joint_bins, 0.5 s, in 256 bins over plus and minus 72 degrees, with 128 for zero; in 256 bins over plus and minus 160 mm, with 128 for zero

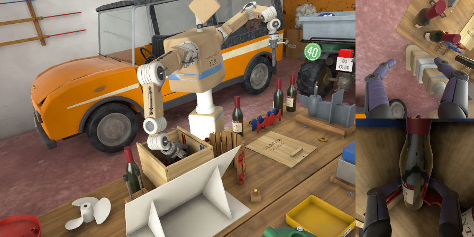R joints -19 95 -63 79 2 55 -148, 100 -523 53, 9 63 -77, -40 -68 -61, 50, tips 0 -33 145, 0 34 146. L joints 131 50 -123 113 -66 25 -110, 374 295 292, 6 -20 -98, 11 -97 21, 86, tips 0 52 146, 0 -51 147. Torso joints 552. Base. Camera 618 -1382 730, -47 78 -42, 88 46 -14

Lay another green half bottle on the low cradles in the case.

128 127 129 127 127 128 127 110 128 98 139 128 170 147 128 128 128 128 128 128 128 174 128 128 128 128 128 128 128 128 128 128
